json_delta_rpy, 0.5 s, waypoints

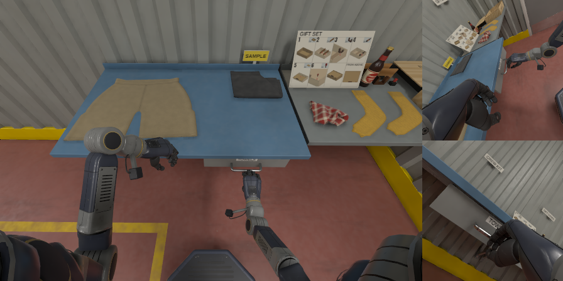R 492 -159 717, 74 -1 -68, 68 -1 74, 4, tips 15 37 124, 21 56 126, 4 55 125, -13 57 122, -27 58 109. L 420 155 953, 0 0 -100, -56 83 0, 20, tips 15 -29 125, 21 -65 126, 4 -64 125, -12 -65 122, -28 -66 110. Base. Head 0 53. Camera 104 1 1508, 61 0 -79, 0 -100 0

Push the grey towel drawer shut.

{"right": {"position": {"x": -14.3, "y": -0.3, "z": 1.3}, "rotation": {"roll": -0.1, "pitch": 1.0, "yaw": 0.5}, "grip": 0.51, "thumb": {"thumb_x": 0.0, "thumb_y": -18.1, "thumb_z": 0.0}, "index": {"index_x": 0.0, "index_y": 18.1, "index_z": 0.0}, "middle": {"middle_x": 0.2, "middle_y": 38.5, "middle_z": -0.3}, "ring": {"ring_x": 0.0, "ring_y": 18.5, "ring_z": 0.0}, "little": {"little_x": -0.1, "little_y": 18.6, "little_z": 0.1}}, "left": {"position": {"x": 11.1, "y": -1.8, "z": -0.3}, "rotation": {"roll": 0.0, "pitch": 0.1, "yaw": 0.0}, "grip": 0.42, "thumb": {"thumb_x": 0.0, "thumb_y": 10.0, "thumb_z": 0.0}, "index": {"index_x": 0.0, "index_y": -10.0, "index_z": 0.0}, "middle": {"middle_x": 0.0, "middle_y": -10.0, "middle_z": 1.0}, "ring": {"ring_x": 0.0, "ring_y": -10.0, "ring_z": 0.0}, "little": {"little_x": 0.0, "little_y": -10.0, "little_z": 0.0}}, "head": {"pan": 0.0, "tilt": -0.1}}
